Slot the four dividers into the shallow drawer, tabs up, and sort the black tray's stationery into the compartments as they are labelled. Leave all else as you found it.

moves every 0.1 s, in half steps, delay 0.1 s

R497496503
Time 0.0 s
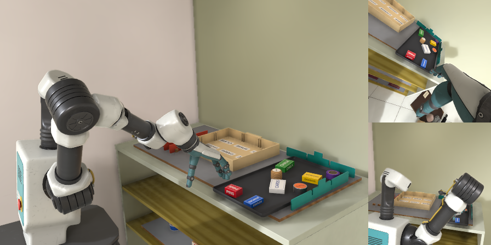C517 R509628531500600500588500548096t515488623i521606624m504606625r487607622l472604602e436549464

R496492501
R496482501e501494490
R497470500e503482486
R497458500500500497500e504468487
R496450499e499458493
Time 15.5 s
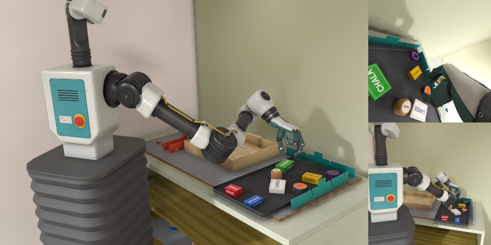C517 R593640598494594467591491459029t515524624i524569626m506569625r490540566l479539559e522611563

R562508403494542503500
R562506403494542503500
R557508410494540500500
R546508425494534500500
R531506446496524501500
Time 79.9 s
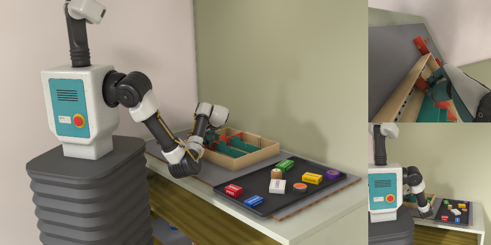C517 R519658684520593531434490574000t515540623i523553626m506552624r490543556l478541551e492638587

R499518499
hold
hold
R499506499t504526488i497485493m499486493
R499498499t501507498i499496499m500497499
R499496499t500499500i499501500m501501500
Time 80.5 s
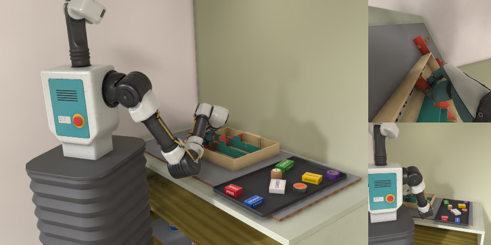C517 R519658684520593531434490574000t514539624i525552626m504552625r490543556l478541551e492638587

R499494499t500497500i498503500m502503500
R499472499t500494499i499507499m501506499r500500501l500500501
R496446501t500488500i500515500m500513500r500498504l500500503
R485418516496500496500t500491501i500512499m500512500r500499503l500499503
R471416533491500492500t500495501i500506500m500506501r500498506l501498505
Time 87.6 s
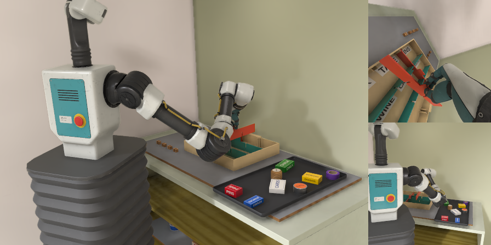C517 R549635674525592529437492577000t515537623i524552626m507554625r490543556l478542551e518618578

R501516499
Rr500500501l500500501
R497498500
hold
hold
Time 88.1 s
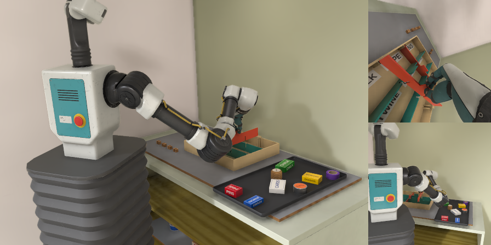C517 R550639674525592529437493577000t515537623i524552626m507554625r490543557l478542552e518618577

R500496500500504503500
R501496501500508506500
R501496501499510507500
R501496501499510507500
R500498500
R499500501
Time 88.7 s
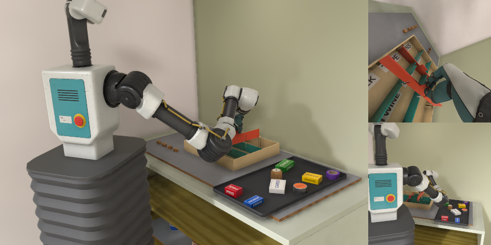C517 R551639674522594527442491581000t515537623i524552626m507554625r490543557l478542552e518618578

R497502500
R497506500
R500506500
R500508503
R500506503
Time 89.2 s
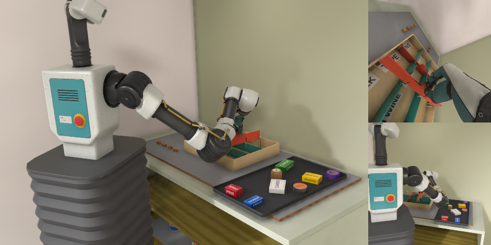C517 R551640674522594527442490581000t515537623i524552626m507554625r490543557l478542552e517619578

R499506501501500499500
R499506499
R499506499501500496500t501508498r500500499
R497506500503500494500t501509498i498495498m499497499l501500499
R496506499503500494500t501509497i498494498
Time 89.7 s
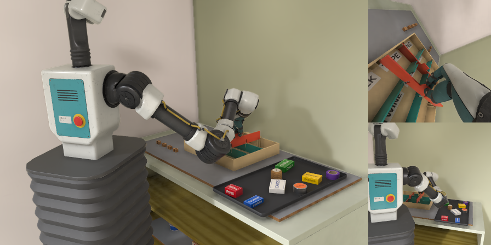C517 R551642674523593528442490581000t515538623i524552626m507554624r490543556l478542552e516620577

R494506497504502496500t501509497m499496499
R494504497
R496502499501500499500m500495498
hold
Rt502506498i499496498m500497498
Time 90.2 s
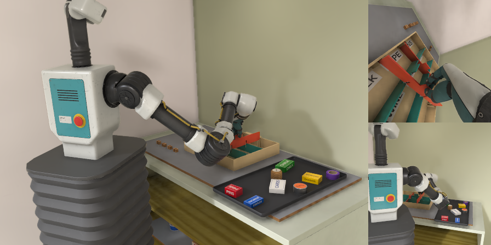C517 R550643674526592530442490581000t514538623i523552626m506553625r490543556l478542551e516620575

Rt502507498i499495498
Rt502509498
Rt502515495i498492497m500494497r500500501l500500501
Rt504525489i497486494m499489494
R497502500t505533482i495481491m499484491
R497506500t504527487i496484493m499486493r499500500
R497510500t505529485i494484492m500486492l500500499
R499512501t505532482i493482491m500484491r500500499
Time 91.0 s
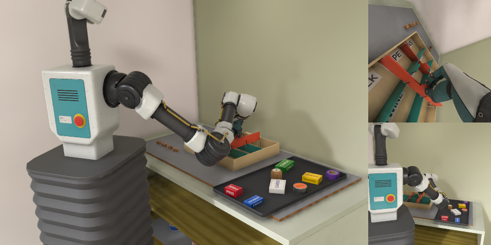C517 R550644674526592530442490581000t515540623i525551626m505553624r490543557l478542552e516620575

R499512501t506536479i491481490m500483490
R499514501t506538477i491480489m500482489
R500514500
R500516500
R501514501
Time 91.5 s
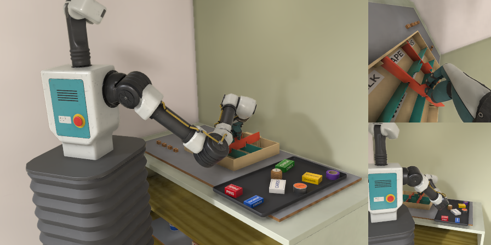C517 R550647673526592530442490581000t515540623i524552626m506553624r490543556l478542551e515622574

R503516503
R501518504
R500516503
R499514501
R499514501
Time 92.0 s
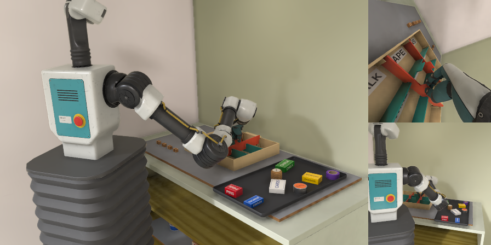C517 R550650674526592530442490581000t514540623i524551625m506553624r490543556l478542551e514623575

R499514501
R499514501
R499514501
R499514501
R499516499
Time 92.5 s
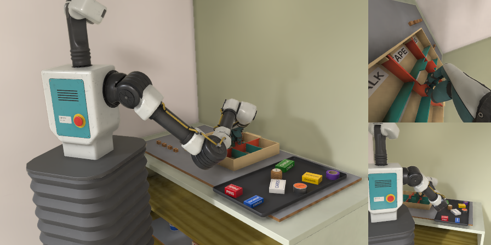C517 R550652674526592530442490581000t514540623i524551625m506553624r490543556l478542551e513624575

R499520499
R499522499
Rt508537478i494478488
hold
hold
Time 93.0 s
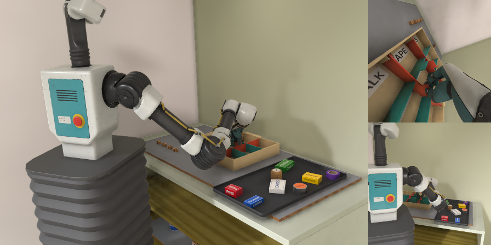C517 R550652674526591531442489581000t513540623i524551625m506553624r490543556l478542551e513624575

R500522500
R500528500
R499532501
R500536500
R500538500496500501500
Rt508537478i494479489
hold
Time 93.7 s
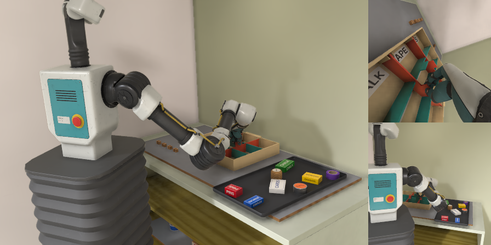C517 R550653674527591532442489581000t513540623i524551625m506553624r490543556l478542551e512624575

hold
R500540500
R500544500
R500548500
R500554500
R503502506500500500500
hold
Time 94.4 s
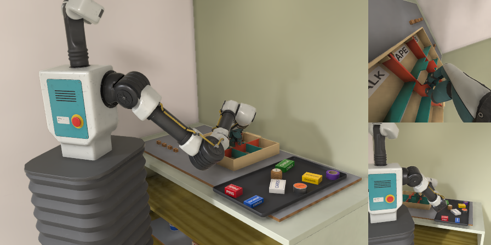C517 R550653674528591532442489581000t513540623i524551625m506552624r490543556l478542551e512624576

hold
R499506504
hold
hold
R497498503
hold
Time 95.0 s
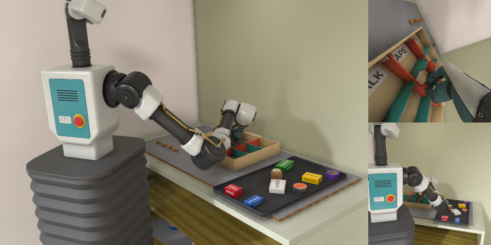C517 R551652674528590532442489581000t514540623i524551625m506553624r490543556l478542551e513624575

hold
hold
R497496500
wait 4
R497500500t504522490i496488495m499489494
R496504501t500502500i500499500m500499500
R496506501t500498500i500502500m500502500
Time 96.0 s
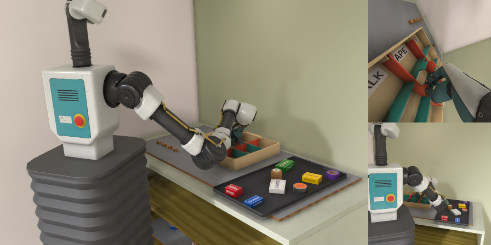C517 R551652674527591532442489581000t514539623i524551626m505553625r490543556l478542551e513624575

Rt500497500i501505500m501504500
R499506501t501494500i500511500m500508500r500499502l500499501
Rt502493501i500511500r500499504l501499503
Rt502494501i500507500l501498506
Rt501499501i500502500r500499506
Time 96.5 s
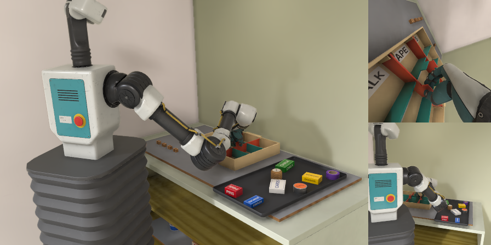C517 R551654675527591532442489581015t515531624i524562625m506561625r490542559l478541553e512624575

Rm501501500r500500504
Rr500501503l500500502
R497486500r500500502l500500502
R499462499
R507444490499506499500l500500502
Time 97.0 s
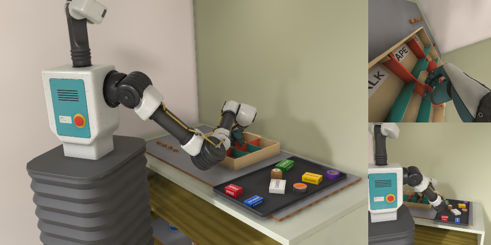C517 R551652675527591532442489581016t515531625i524563626m507562625r490542564l478539558e513624575

R524444473499518499500r500499501l501500501
R541462456497530497500
R555480444496538496500r500499501
R560492442494540497500
R562498440494542497500
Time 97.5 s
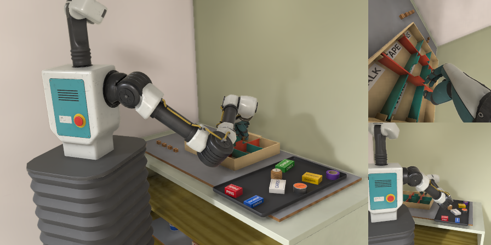C517 R560644666535591523459492591016t515531625i524563626m507562625r490540565l479539559e519615563

R560500442496542496500
R558500442496542496500
R559498440496540496500
R560498442494540497500
R563500442494542497500
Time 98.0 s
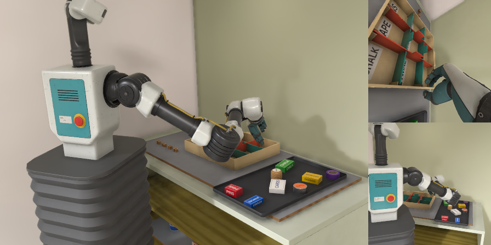C517 R575644651542591507492496600016t515531625i524563626m507562625r490540566l479539559e523604552

R563500442496542496500
R560498442496542496500
R562498440496542496500
R562498440497542497500
R562500440497542497500
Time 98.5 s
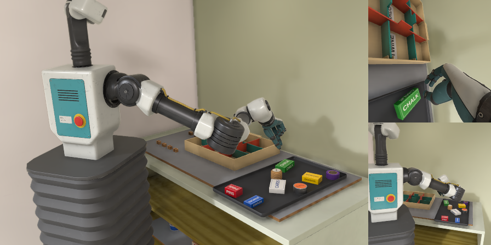C517 R591645636543590489526500596016t515531625i524563626m507562625r490540566l479539559e525598548

R562500440497542497500
R562500440499542499500
R565498440499542499500
R565498440499542499500
R566498439497542497500
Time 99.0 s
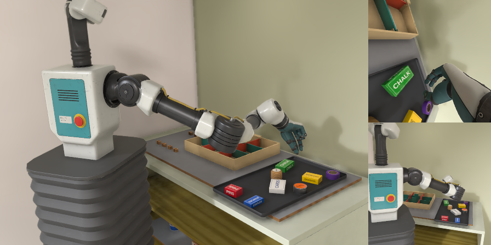C517 R606645621537589473557500582016t515531625i524563626m507562625r490540566l479539559e525600551

R565498437497542497500
R562498440497540497500
R559500443497540497500
R552498450497534497500
R542498460499528499500
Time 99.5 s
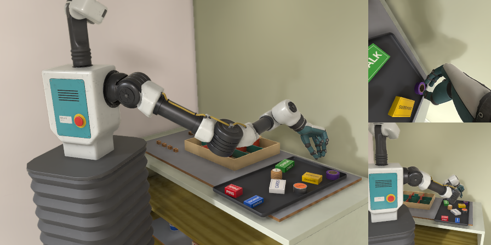C517 R622646606527588461582501558016t515531625i524563626m507562625r490540566l479539559e525606563

R527496473499518499500
hold
hold
hold
hold
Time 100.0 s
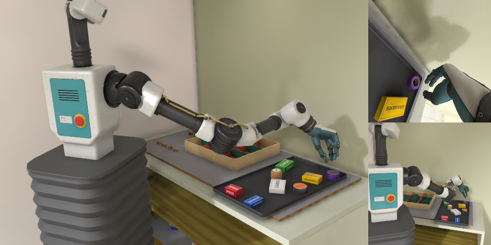C517 R627646601523588458587501549016t515531625i524563626m507562625r490540566l479539559e526607568

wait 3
Rt499496501i499505502m499498499
Rt499484502i498519503m498487488
Rt499469501i495532501m499480469
Rt501463498i493535497m500487459
Rt501471496i495524495m501497466
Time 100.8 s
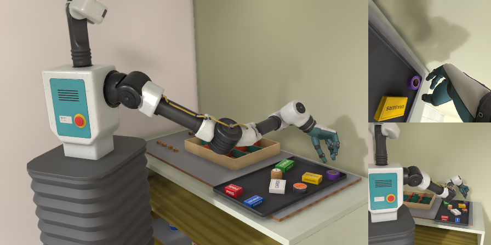C517 R627646601523588458587501549034t514516627i522582629m505549611r490540566l479539559e526607568

Ri496511496m501501481
Rm501499492
hold
hold
hold
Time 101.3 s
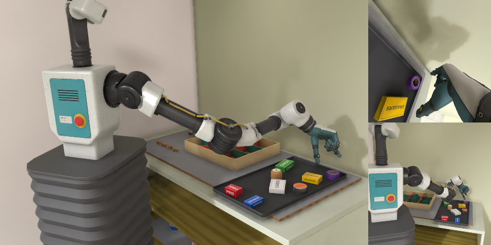C517 R627646601523588458587501549070t515487623i516601625m506543575r490540566l479539559e526607568

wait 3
Rt500505501i499499500
Rt500518502i499489500
R496498499
Rt500513500i500493499
Rt500511499i500492499
Rt499512500i500489500
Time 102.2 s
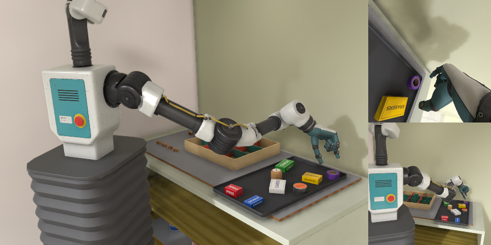C517 R626646601523588458587501549046t515506624i515590625m506543575r490540566l479539559e525607568

Rt500513500i500488500
Rt500511500i500488500
Rt500509500i500488500
Rt500508500i500488500
Rt500508500
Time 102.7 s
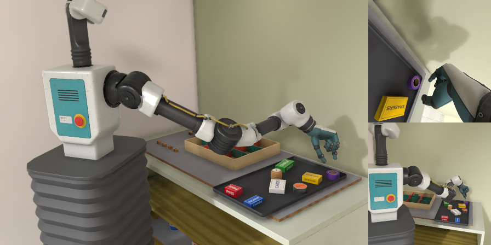C517 R626646601523588458587501549020t515522624i515571626m507543575r490540566l479539559e525607568

Rt500505500i500494500
Rt500503500i500496500
Ri500499500
Rt501508498i502491497m500500498r500500499l500500499
Rt500501500i500498500m500500499r500500501l500499500
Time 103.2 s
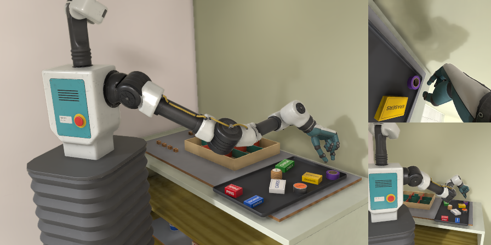C517 R626646601523588458587501549009t515529624i515563626m507543575r490540566l479539559e525607568

Rt500507498i501492498m500500498r500500499l500500499
R497496500t501512496i502488496m500500497r500500497l500500497
R497498500t500499501i500504501m500500501r499500500l500500501
Rr500500502
Ri498510503r500500502l500500502
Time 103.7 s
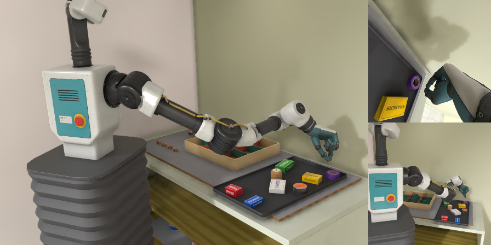C517 R627646601523588458587501549000t516538622i517552623m507543572r490540564l479539557e525607568

R496498499
hold
R496498499
R497498500
hold
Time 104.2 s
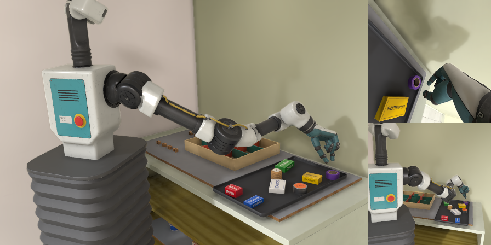C517 R626647601523588458587501549006t515531625i515562626m507543574r490540566l479539559e525607568

hold
R497498500
hold
R496500499
hold
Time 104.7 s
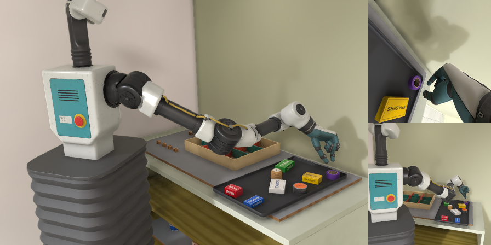C517 R627647601523588458587501549006t515531625i515562626m507543574r490540566l479539559e525607568

R496498499
hold
R497498500
hold
R496500499
R496498499
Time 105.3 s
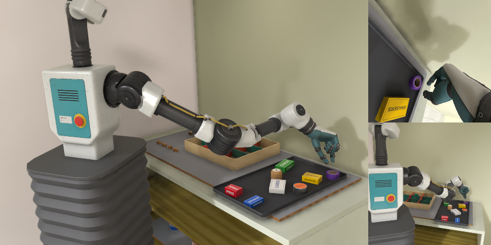C517 R627648601523588458587501549006t515531625i515562626m507543574r490540566l479539559e525608569

R496498499
hold
R497498500
R497500500
R496510499
R496522499
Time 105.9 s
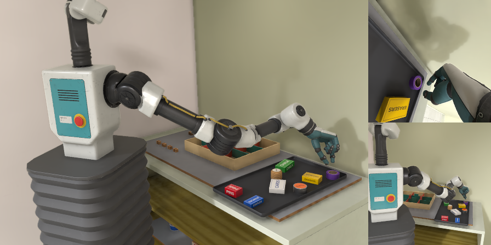C517 R627649601523588458587501549006t515531625i515562626m507543574r490540566l479539559e525608569

R494538497501500499500
R494546500
R493546499
R496536499499500499500
R496520499
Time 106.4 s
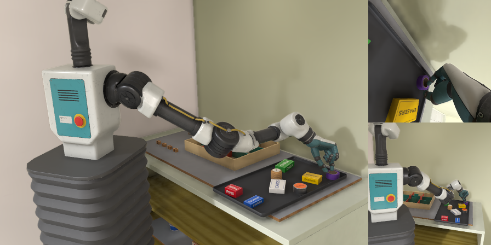C517 R626659601523588458587500549006t515531625i515562626m507543574r490540566l479539559e523612572

hold
hold
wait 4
R497494500
hold
hold
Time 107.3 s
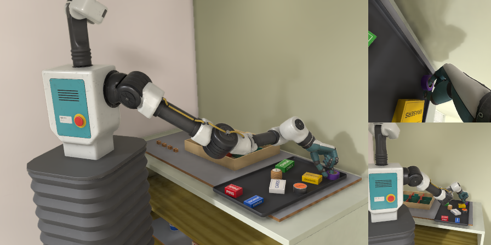C517 R626661601524587458587500549006t515531625i515562626m507543574r490540566l479539559e522612573

hold
Rt500506500i501494500
hold
Rt500506500i501494500
Rt500506500i501494500
Rt500503499i500497499
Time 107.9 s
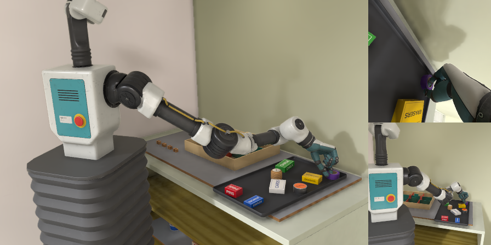C517 R626661601524587458587500549000t515536625i516557626m507543574r490540566l479539559e522612573

Rt501506498i501492497m500500499r500501499l500500499
Rt501510496i502488495m500500497r500500497l501500497
Rt502514495i502492496
R496488499t502516494m500500497r500500497l501501497
R496466499t502515495i501494496m500500497r500500497l501501498
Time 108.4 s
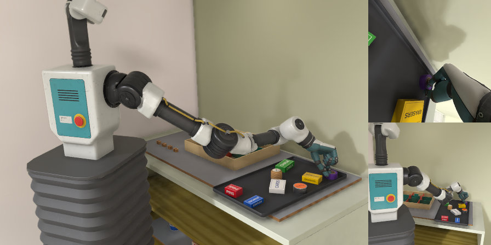C517 R626661601524587458587500549000t515537625i517553626m507543572r490540563l479539557e522612573

R496438499t502512496i501491496m500500497r500500497l500500498
R493408504501498499500t502506498i500491497m500500497r500500497l500500498
R479402516501492499500t502502499i500494498m500500497r500500497l500500498
R454426541500482500500m500500497r500501498
R428462567499470501500t502505499i501494498m500501498l500501499
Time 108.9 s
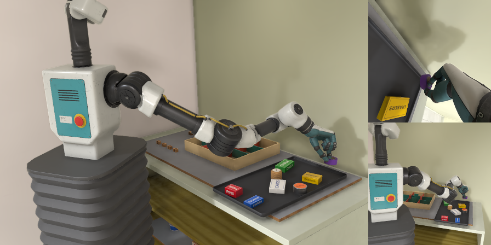C517 R623643604527587459584499554000t515537624i516555625m507544566r491540559l479540553e525606562

R414486581499464501500t502508498i501494498r499502499
R410494586500462500500t502509497i501493497m500501498l500501499
R412498584501462501500t502510497i501491497r499501499l500501499
R412500584501462501500i502490496m500500498r500501498
R412500584501462501500t502510497i502489496l500501499
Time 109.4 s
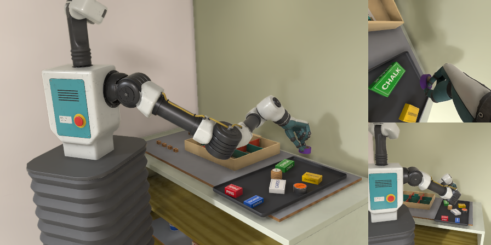C517 R603642624538587469564500576000t515539624i516555625m507545564r490542557l478541552e523607556

R409500581501464501500t502507498i501492497m500500499r500501499
R406498576500464500500
R402498569500464500500t502505498i501495498
R397498564500466500500t502504499i501496499m500500501r500500501l501499501
R393498557501468501500m500500502r500499502l501499502
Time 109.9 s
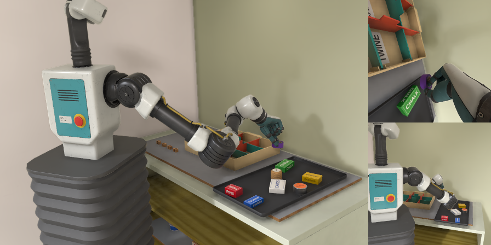C517 R581643642545587481539500592000t515538624i516555625m507545563r490543556l478542551e517617559

R391498553501468501500m500499503
R390498549500468500500i500495498
R389498550500468500500
R389498550500470500500
R389498550499470501500
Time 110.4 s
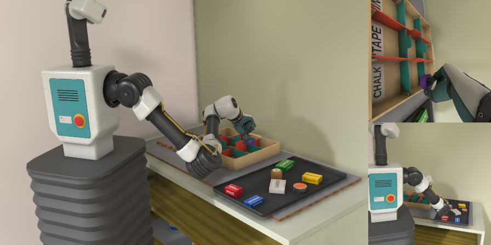C517 R558643654548587493516499599000t516538624i516555625m507544566r490542558l479541553e508627563

R390500549499470501500
R394500547500470500500
R404500543500472500500
R421498535500478500500
R445496524500486500500
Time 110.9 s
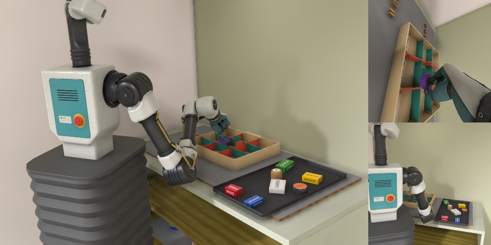C517 R532643666549587505491499600000t516538624i516555625m507544566r490542558l479541553e483643581

R470498513
R487498504500496503500
hold
hold
hold
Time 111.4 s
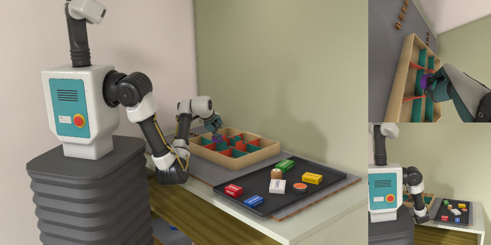C517 R528643668548588507487499599000t516538624i516555625m507544566r490542558l479541553e480644583

hold
hold
hold
R500498500
R501500501
hold
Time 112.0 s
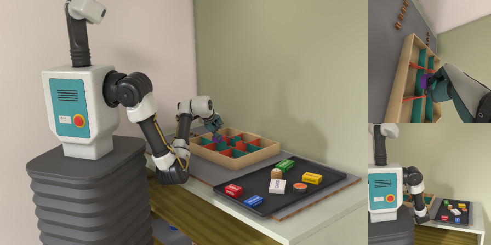C517 R529643668548588507487499599000t516538624i516555625m507544566r490542558l479541553e480644583

hold
hold
R497522500
R497548500
R497570500
R497570500
